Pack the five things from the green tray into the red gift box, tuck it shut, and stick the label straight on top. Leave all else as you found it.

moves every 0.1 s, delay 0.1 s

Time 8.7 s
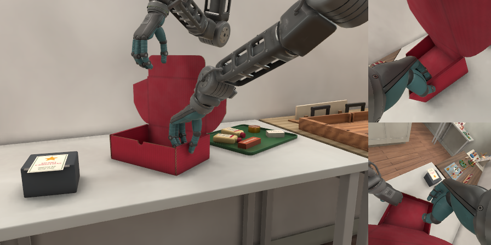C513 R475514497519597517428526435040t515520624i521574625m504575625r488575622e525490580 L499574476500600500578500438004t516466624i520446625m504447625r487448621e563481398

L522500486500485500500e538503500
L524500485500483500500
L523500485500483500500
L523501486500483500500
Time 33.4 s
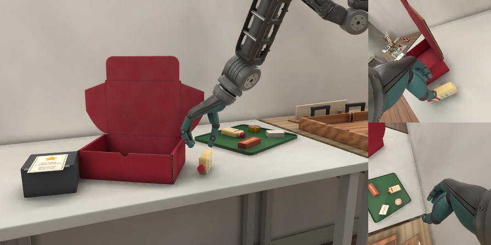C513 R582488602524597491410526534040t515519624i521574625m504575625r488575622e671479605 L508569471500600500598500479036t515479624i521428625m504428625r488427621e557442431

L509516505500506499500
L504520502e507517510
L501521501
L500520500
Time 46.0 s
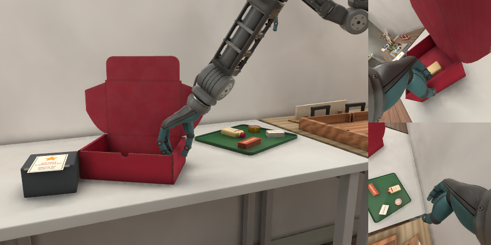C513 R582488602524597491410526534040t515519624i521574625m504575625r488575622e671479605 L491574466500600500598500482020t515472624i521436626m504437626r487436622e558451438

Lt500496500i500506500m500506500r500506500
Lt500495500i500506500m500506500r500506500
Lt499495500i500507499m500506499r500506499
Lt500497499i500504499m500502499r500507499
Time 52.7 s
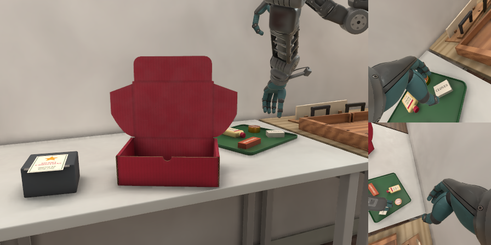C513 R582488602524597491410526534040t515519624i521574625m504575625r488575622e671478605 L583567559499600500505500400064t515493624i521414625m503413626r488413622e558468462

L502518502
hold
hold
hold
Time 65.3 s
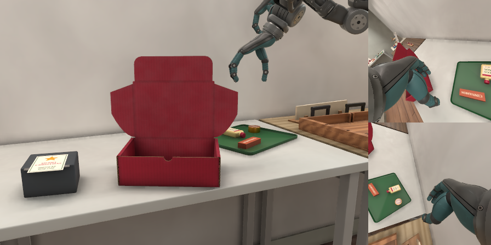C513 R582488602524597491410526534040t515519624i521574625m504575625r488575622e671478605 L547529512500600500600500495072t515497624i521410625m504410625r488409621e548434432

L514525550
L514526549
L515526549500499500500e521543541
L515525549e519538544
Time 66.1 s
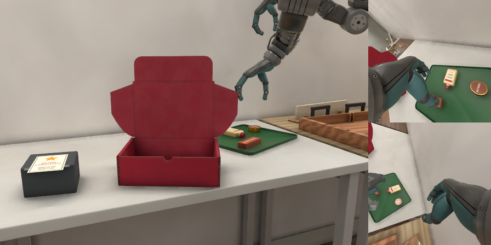C513 R582488602524597491410526534040t515519624i521574625m504575625r488575622e671479605 L559550552500600499600500496072t515497624i521410625m504410625r488409621e567472464

L514525549e518516551
L513527546e518512551
L511531540e517507548
L508533530e515503542
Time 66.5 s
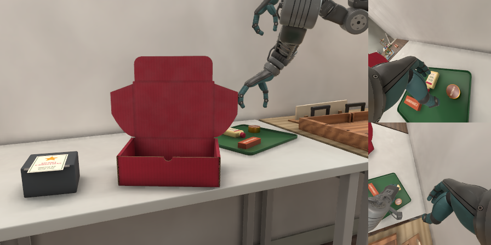C513 R582488602524597491410526534040t515519624i521574625m504575625r488575622e671479605 L564561572500600499600500496072t515497624i521410625m504410625r488409621e574479485

L505529516e510501529
L502522505
hold
L500503500
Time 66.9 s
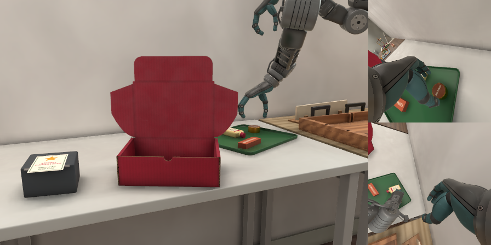C513 R582488602524597491410526534040t515519624i521574625m504575625r488575622e671478605 L566572578500600499600500496072t515497624i521410625m504410625r488409621e579480498

hold
hold
L501508500500500501500
L502516501
L503523502
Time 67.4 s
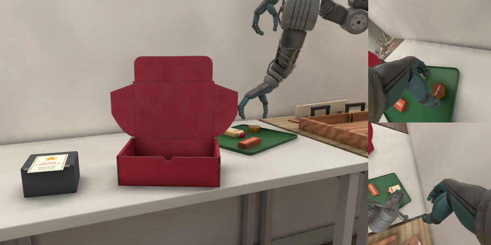C513 R582488602524597491410526534040t515519624i521574625m504575625r488575622e671478605 L566573578500600500600500496072t515497624i521410625m504410625r488409621e579480499

L502524501
L500522500
L499516500
L500509501
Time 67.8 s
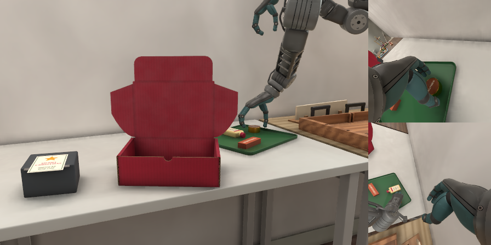C513 R582488602524597491410526534040t515519624i521574625m504575625r488575622e671478605 L567583578500600500600500496072t515497624i521410625m504410625r488409621e583479506

hold
hold
Lt500494500i500505500m500505500r500506500
hold
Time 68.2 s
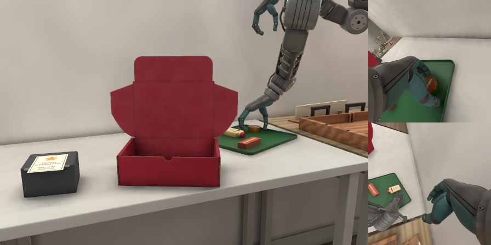C513 R582488602524597491410526534040t515519624i521574625m504575625r488575622e671478605 L567585579500600500600500496072t515497624i521410625m504410625r488409621e584479508

Lt500494500i500505500m500505500r500506500
Lt500495500i500505500m500505500r500505500
Lt500495500i500505500m500505500r500505500
Lt500496500i500505500m500505500r500505500
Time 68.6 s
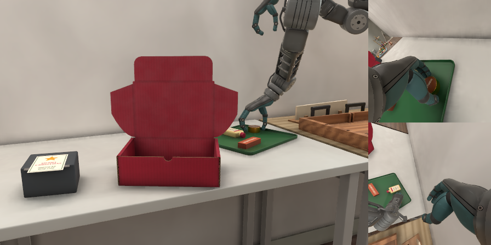C513 R582488602524597491410526534040t515519624i521574625m504575625r488575622e671478605 L567585579500600500600500496059t515490624i521416625m504416625r488416621e583479508

Lt500496500i500505500m500505500r500505500
Lt500496500i500505500m500505500r500505500
Lt500496500i500505500m500504500r500505500
Lt500496500i500505500m500504500r500505500
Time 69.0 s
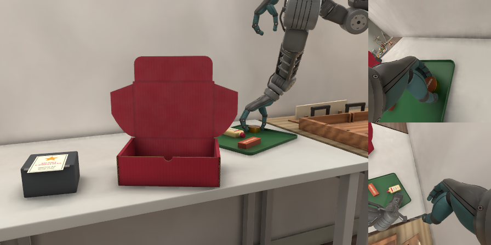C513 R582488602524597491410526534040t515519624i521574625m504575625r488575622e671478605 L567585579500600500600500496048t515485624i521422625m504422625r488423621e583479508

Lt500501500i500502500m500504500r500505500
Lt500498500m500499500
Lt500492500i500503500m501500500
Lt501487498i500505499m500501499
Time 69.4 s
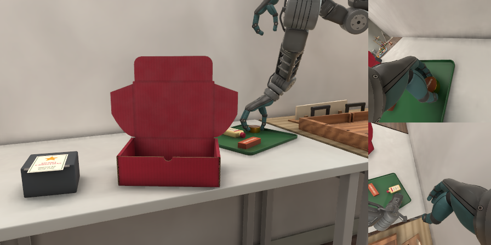C513 R582488602524597491410526534040t515519624i521574625m504575625r488575622e671478605 L567585579500600500600500496045t515485624i521425625m504425625r488429621e583479508

L500499500t501487498i499507499m500504499
L500493500t501487498i499509498m500506499r500501500
L500486500r500502500
L500479499
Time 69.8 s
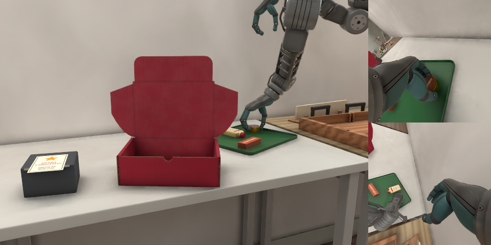C513 R582488602524597491410526534040t515519624i521574625m504575625r488575622e671478605 L567584579500600500600500496042t515482624i521425625m504424625r488430621e583479507

L500474499
L500476500e491501485
L500483500
L499491500
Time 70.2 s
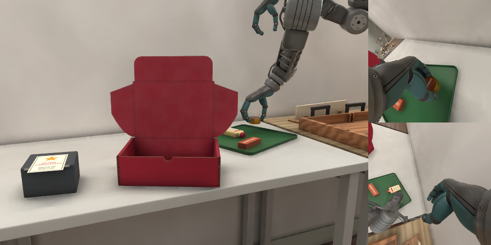C513 R582488602524597490410526534040t515519624i521574625m504575625r488575622e671478605 L567575578500600500600500496042t515482624i521425625m504425625r488431621e581480500

hold
hold
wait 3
L500500501
hold
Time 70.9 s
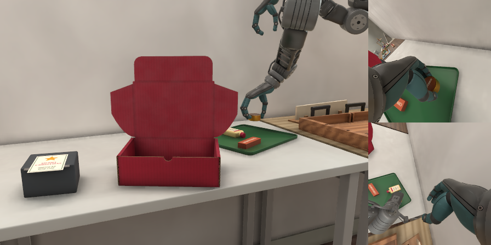C513 R582488602524597491410526534040t515519624i521574625m504575625r488575622e671479605 L567573578500600500600500496042t515482624i521425625m504425625r488431621e580480499

L500500501
hold
hold
L499491498
L499482493
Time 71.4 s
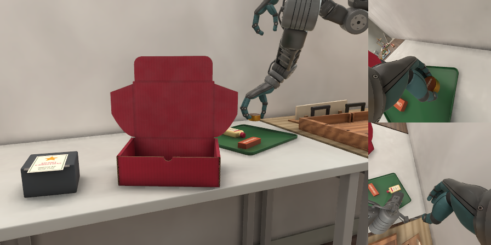C513 R582488602524597491410526534040t515519624i521574625m504575625r488575622e671479605 L567572579500600500600500496042t515482624i521425625m504425625r488431621e580480499

L497482476
L495488460
L492493447
L492496445e485490449
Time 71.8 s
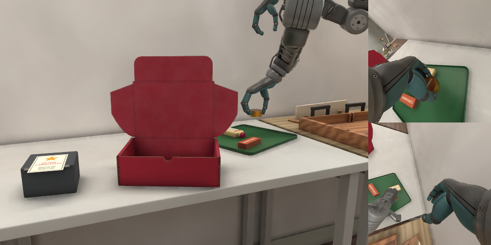C513 R582488602524597490410526534040t515519624i521574625m504575625r488575622e671479605 L565566567500600500600500496042t515482624i521425625m504425625r488431621e577480487

L492498444e485487451
L493498444e486484453
L492498443e488481454
L492498443e488478457
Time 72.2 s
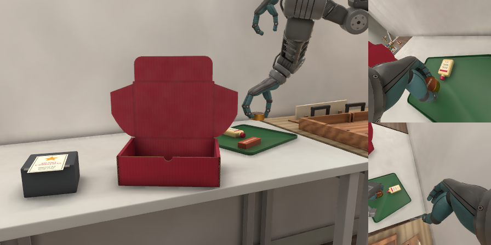C513 R582488602524597490410526534040t515519624i521574625m504575625r488575622e671479605 L562565544500600500600500496042t515482624i521425625m504425625r488431621e571475467

L492498443e487476459
L492498444e487474462
L492498444e487472465
L492498444e487470468
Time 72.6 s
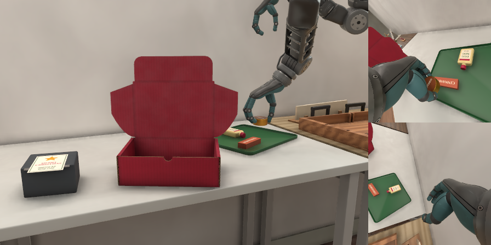C513 R582488602524597490410526534040t515519624i521574625m504575625r488575622e671479605 L559564521500600500600500496042t515482624i521425625m504425625r488431621e566465450

L493498443e487470471
L493498443
L492498444
L492498444
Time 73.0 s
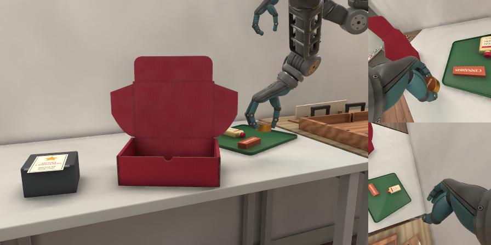C513 R582488602524597490410526534040t515519624i521574625m504575625r488575622e671479605 L557563497499600500600500495042t515482624i521425625m504425625r488431621e561452437

L491498444
L490498443
L486497445
L480497448
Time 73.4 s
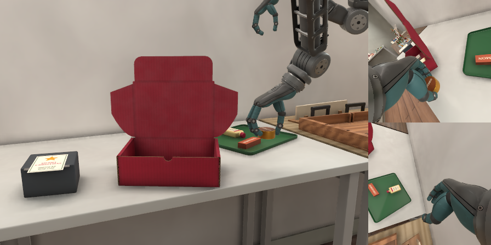C513 R582488602524597490410526534040t515519624i521574625m504575625r488575622e671479605 L553562474500600500600500495042t515482624i521425625m504425625r488431621e557440430

L470497454
L461497462
L453497473
L447497485
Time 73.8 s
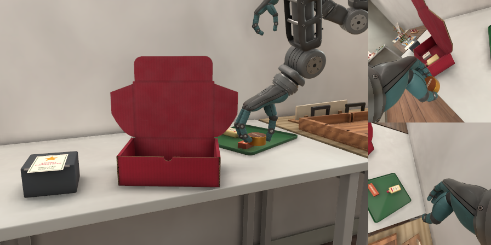C513 R582488602524597490410526534040t515519624i521574625m504575625r488575622e671479605 L540561456500600500600500495042t515482624i521425625m504425625r488431621e552430427

L444497496
L443498504e486495508
L444498508
L443498510
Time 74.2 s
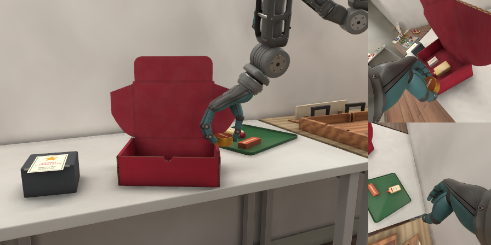C513 R582488602524597491410526534040t515519624i521574625m504575625r488575622e671479605 L517560455500600500600500495042t515482624i521425625m504425625r488431621e546426429

L444498510
L444498511
L444497511500501500500
L445499510
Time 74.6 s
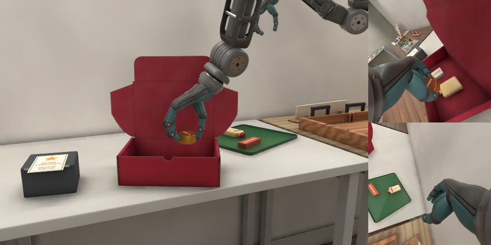C513 R582488602524597491410526534040t515519624i521574625m504575625r488575622e671479605 L494559459500600500600500495042t515482624i521425625m504425625r488431621e543428432

L451507509
L461518507t500487498i500508499
L477529505
L490536503500500501500
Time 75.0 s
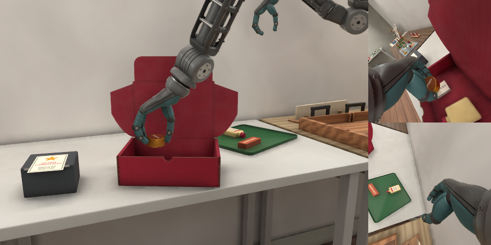C513 R582488602524597491410526534040t515519624i521574625m504575625r488575622e671479605 L475564462500600500600500495042t515482624i521425625m504425625r488431621e541437439

L499536501
L501530500
L499521499
L500516499t500490498i500506499m500504499
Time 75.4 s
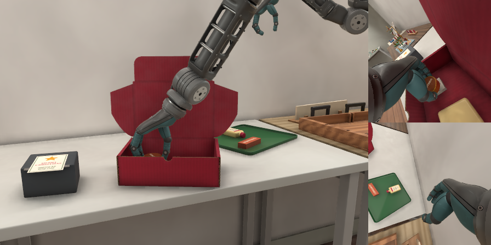C513 R582488602524597491410526534040t515519624i521574625m504575625r488575622e671479605 L474577462500600500600500495042t515482624i521425625m504425625r488431621e546453450

L502509499t500497500i500502500m500501500
L502504499t500501500i500499500m500499500r500499500
Lt500503500i500497500m500497500r500496500
Lt500505500i500495500m500495500r500494500
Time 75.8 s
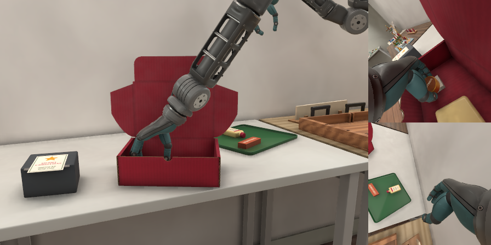C513 R582488602524597491410526534040t515519624i521574625m504575625r488575622e671479605 L474580462499600500600501495045t515484624i522424626m504424625r488431621e549459455

Lt500506500i500494500m500494500r500488500
Lt501503500m500496500
Li499498500
hold
